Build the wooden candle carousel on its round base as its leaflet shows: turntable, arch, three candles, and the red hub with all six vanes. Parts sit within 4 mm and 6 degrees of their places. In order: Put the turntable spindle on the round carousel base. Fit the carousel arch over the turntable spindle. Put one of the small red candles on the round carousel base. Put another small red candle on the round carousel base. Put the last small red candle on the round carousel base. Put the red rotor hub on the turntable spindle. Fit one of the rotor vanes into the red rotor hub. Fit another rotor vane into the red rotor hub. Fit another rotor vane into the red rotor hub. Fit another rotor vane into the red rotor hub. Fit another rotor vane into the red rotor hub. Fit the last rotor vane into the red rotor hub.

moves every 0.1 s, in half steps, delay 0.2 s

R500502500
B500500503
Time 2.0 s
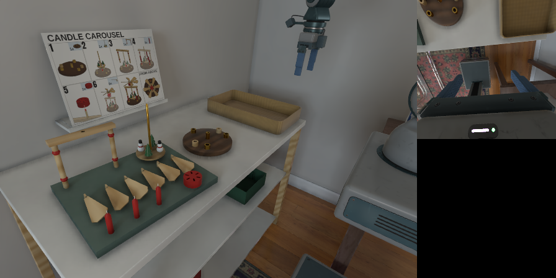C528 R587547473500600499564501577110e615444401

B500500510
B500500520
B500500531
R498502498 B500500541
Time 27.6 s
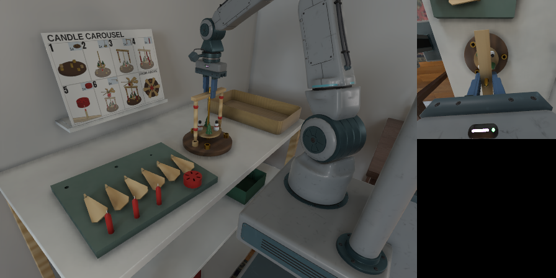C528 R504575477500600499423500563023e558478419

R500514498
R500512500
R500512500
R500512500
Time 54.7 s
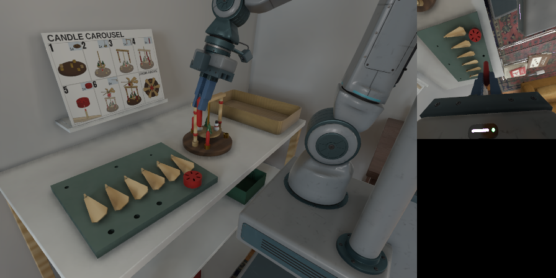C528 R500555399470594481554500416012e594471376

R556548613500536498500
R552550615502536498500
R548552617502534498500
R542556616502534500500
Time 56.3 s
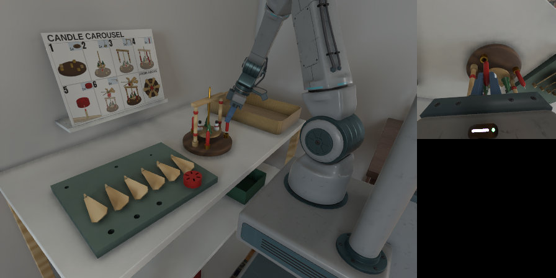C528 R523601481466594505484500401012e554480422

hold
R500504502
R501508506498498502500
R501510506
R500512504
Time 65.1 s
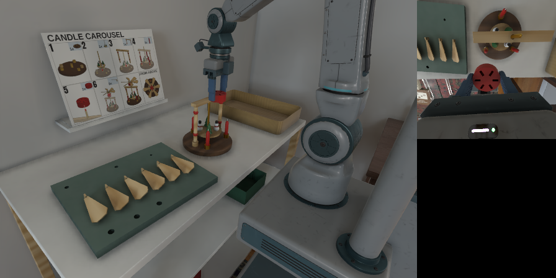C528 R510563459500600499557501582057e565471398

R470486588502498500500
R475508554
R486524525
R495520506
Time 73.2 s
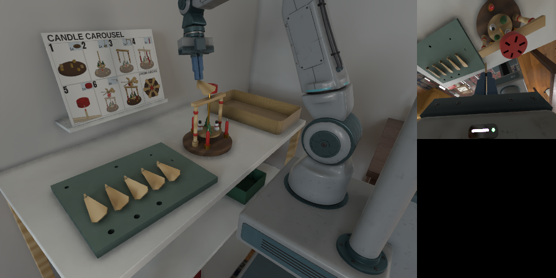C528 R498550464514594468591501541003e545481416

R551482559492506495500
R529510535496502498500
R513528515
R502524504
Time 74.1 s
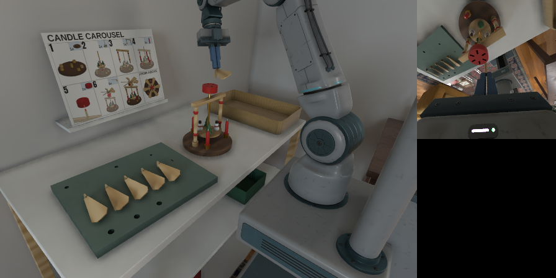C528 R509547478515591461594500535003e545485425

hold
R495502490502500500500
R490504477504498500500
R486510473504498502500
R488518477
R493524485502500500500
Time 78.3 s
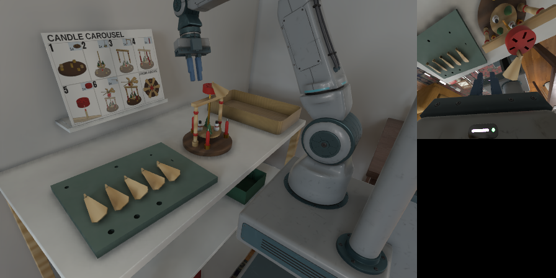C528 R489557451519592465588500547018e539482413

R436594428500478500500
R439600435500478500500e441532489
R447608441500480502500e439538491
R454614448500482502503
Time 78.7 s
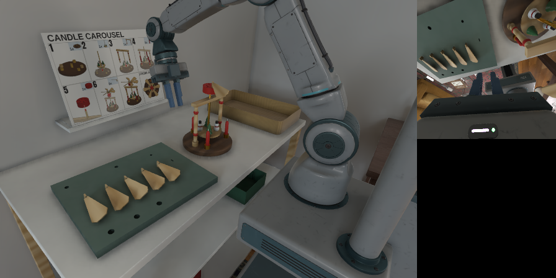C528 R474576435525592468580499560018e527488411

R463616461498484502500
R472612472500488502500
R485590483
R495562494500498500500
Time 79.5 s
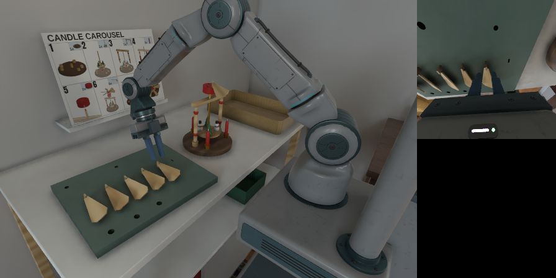C528 R464611424529591472570500571021e511503413

R500512502500500500496
R500520502500500500493
R500522500
R500518500
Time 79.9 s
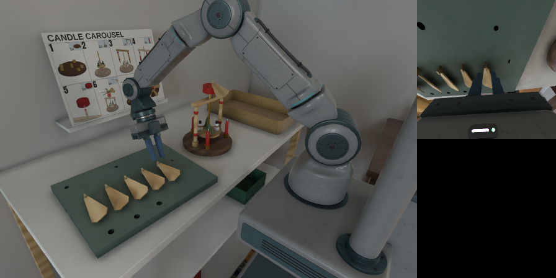C528 R464612424529591472570500571014e510504413

R500512500
hold
hold
R502502500500500500486
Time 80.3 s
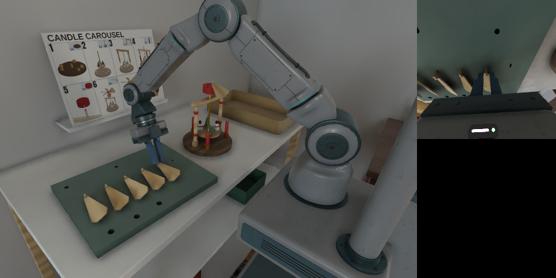C528 R464615424529591472570500571014e509505414

hold
R500502500
hold
hold
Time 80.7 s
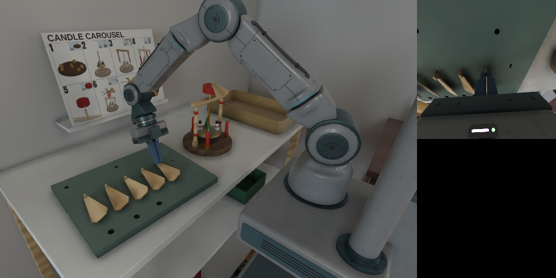C528 R464615424529592472570500571003e509505414

hold
R500480500
R502454500500498500500
R502424502502488502500
R504404504504474502500
R507394511505450506500
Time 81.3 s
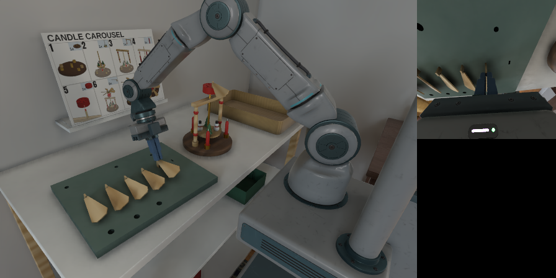C528 R464609424529592472569500572003e513500412

R509392515505428508500
R510398521505418510500
R514406525505416510500
R519414532503416510500
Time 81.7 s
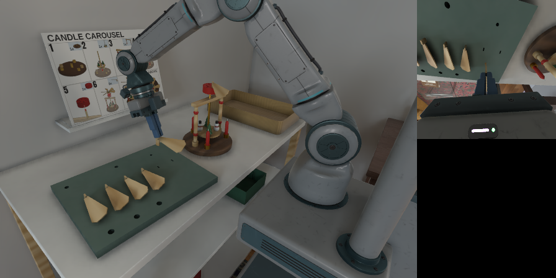C528 R465585426531594488534500594003e523490406

R523416536501414508500
R528422543500414504500
R534426549500414502500
R539432556502414500500
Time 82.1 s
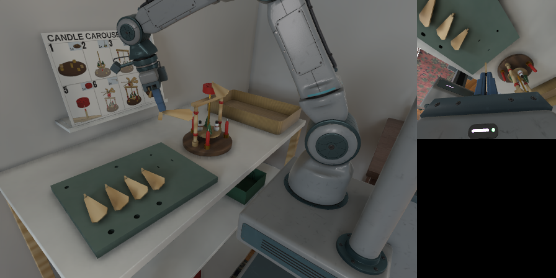C528 R469566433525597508471500596003e537481403

R545438560504414496500
R547446564506414495500
R546452568509414493500
R548458570513414493500
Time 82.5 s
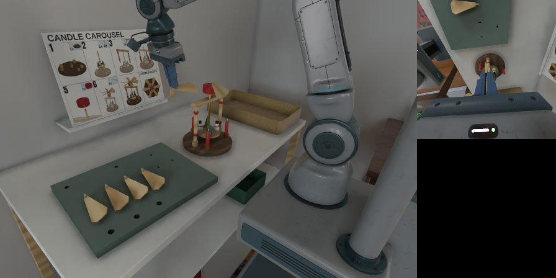C528 R478552445515596522420499559003e551475400

R550462573514416495500
R554470575514418499500
R557478579514424501500
R554496573512444501500
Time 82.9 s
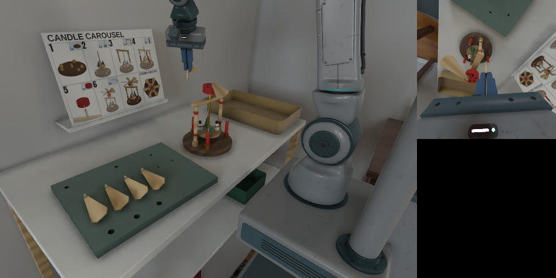C528 R488543461500594535400500501003e565471394

R547516560508466501500
R529532537502484500500
R513538517500494500500
R502528504
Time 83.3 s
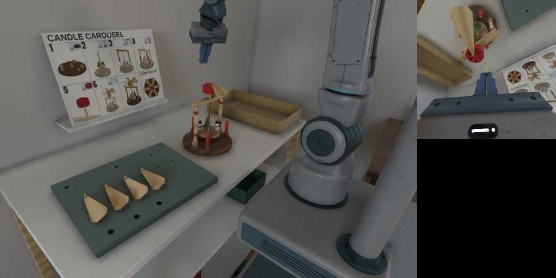C528 R499543475485591539406499465003e570470392

hold
hold
hold
hold
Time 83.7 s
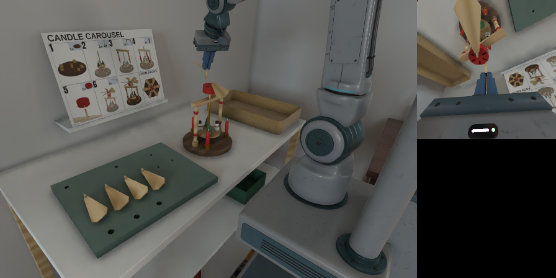C528 R500547476484591539407499464003e570470393

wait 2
R507504511504500500500
R512506521506500503500
R514512523
R512518519502500502500
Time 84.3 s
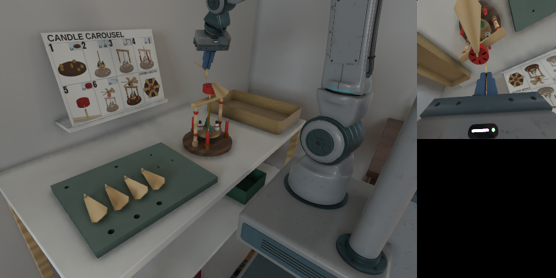C528 R501547478484590540407500464003e570470393

R509524513
R503524508
R502516504
hold
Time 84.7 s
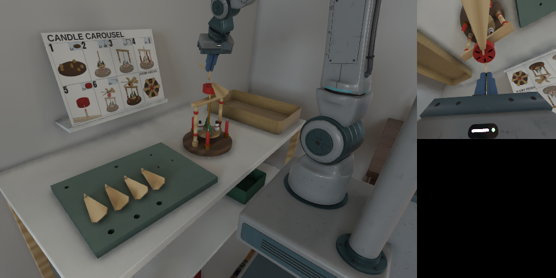C528 R503551481483589541407499464003e569471395

hold
hold
hold
R498506500
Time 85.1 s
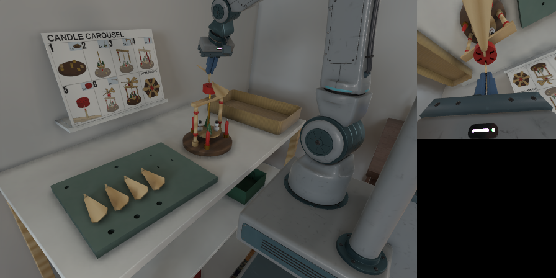C528 R503552482483589541407499464003e569471395

R498510500
R500514500
R500512500
R500512500
R500512500
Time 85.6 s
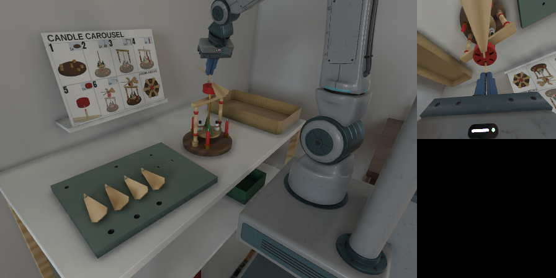C528 R503554481483589541407499464003e568471396

R500512502498500500500
R500510504494500499500
R498510504492500497500
R500510504494500497500
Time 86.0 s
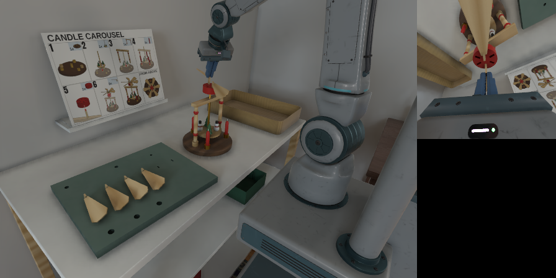C528 R503556482483590540407499464003e567471397

R500510504494502497500
R500508504494502497500
hold
R500504500
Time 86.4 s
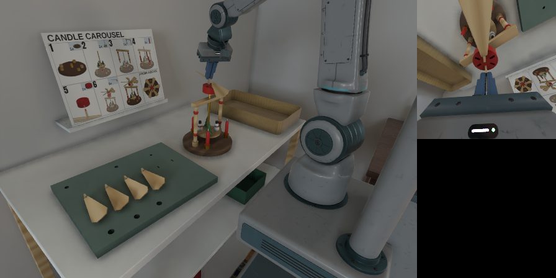C528 R503557483485592536406499465003e566472400

hold
hold
R500502500500500500510
R500502500500500500506
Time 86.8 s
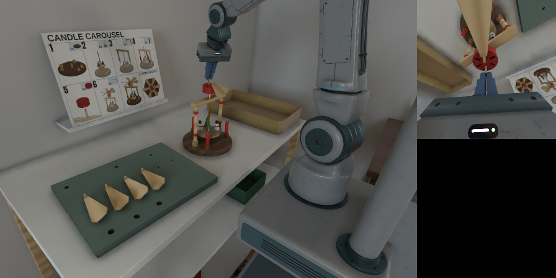C528 R503558483485592535406499465003e565472400

hold
hold
hold
hold
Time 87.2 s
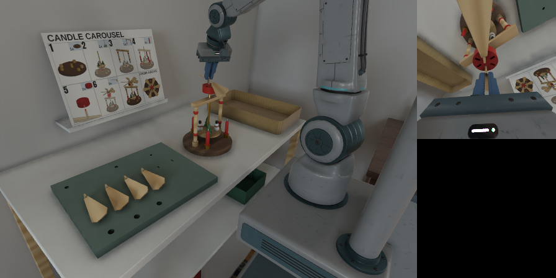C528 R503558483485592535406499465008e565472400

R500482500
R498460496
R486448479500508500500
R469452459500518500504
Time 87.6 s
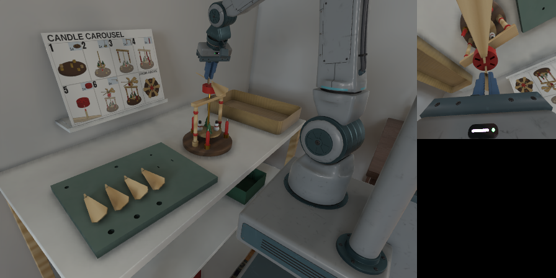C528 R503555483486592535406499465008e566471399

R449470437500538500500
R441490421500558500500
R437510416500574500500
R443524421500584502503
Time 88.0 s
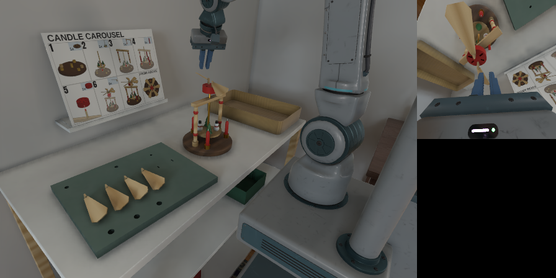C528 R495546472493593537401499485012e564471396

R446536423500588502500
R447544421500588500500
R448552423500588500500
R450556425500588500504
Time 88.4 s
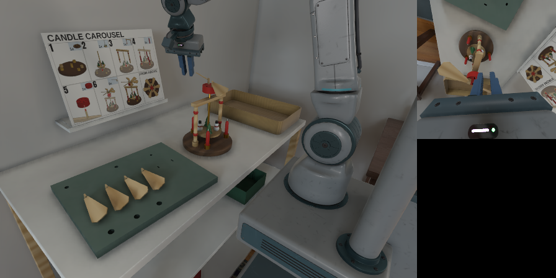C528 R483551455516592535410499544015e549475401

R452560428498586500500
R452566428498586500500
R454572430498588500500
R456574432498588500500
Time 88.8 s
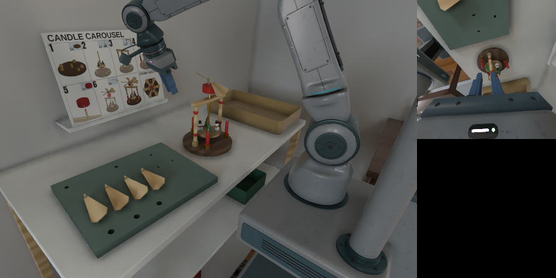C528 R472563439535592518455499589019e530484404

R457580436498586500500
R459584440500586500500
R459592444500586502500
R460598448498582502500
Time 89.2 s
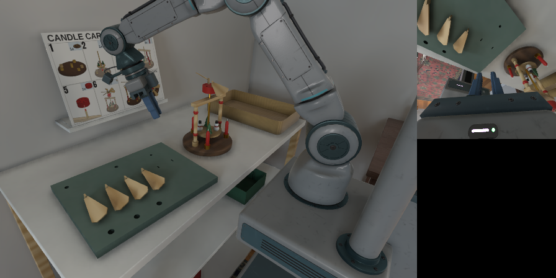C528 R462579424540591493517500598019e517495406

R467606459498564502500
R474606472498544502500
R487588485500524502500
R496562496500510502500
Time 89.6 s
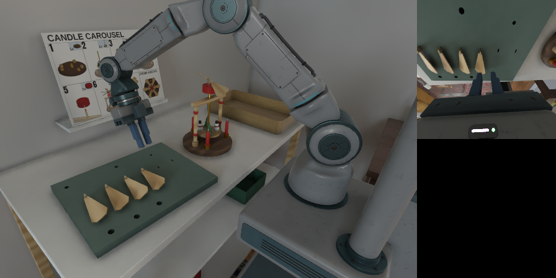C528 R455600414531591474565499576019e508504408

R498532500e492506495
hold
hold
hold
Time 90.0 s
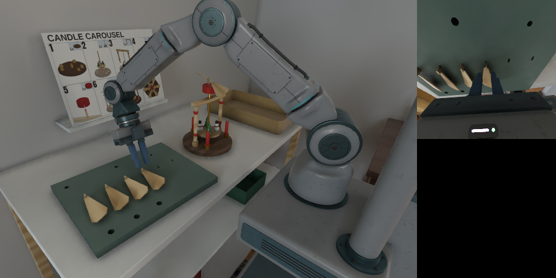C528 R453611413529592472570500571019e505507408

R500510500
R500518498500498500495
R500520500
R500518500
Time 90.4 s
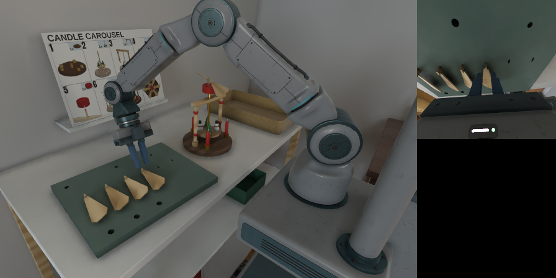C528 R453612413529592472570500571018e505508408

R500512500
hold
hold
R500502500500500500486
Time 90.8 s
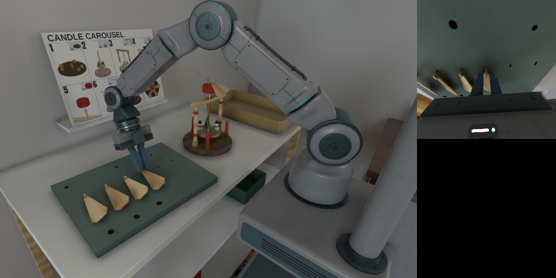C528 R453615413529592472570500572014e504509408

hold
hold
hold
hold
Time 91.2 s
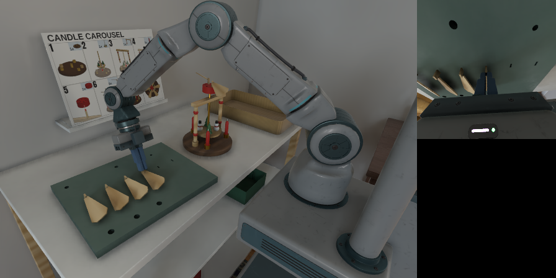C528 R453615413529592472570500572003e504509408

hold
R502482500
R502458502502498500500
R501430512502494502500
R500410526502488502500
R504398547504472504500
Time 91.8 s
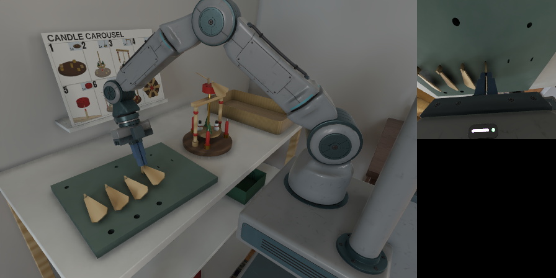C528 R453607414529592473568500573003e507505407

R511396561507458507500
R518398572507446511500
R523402578507438513500
R529406583505436510500
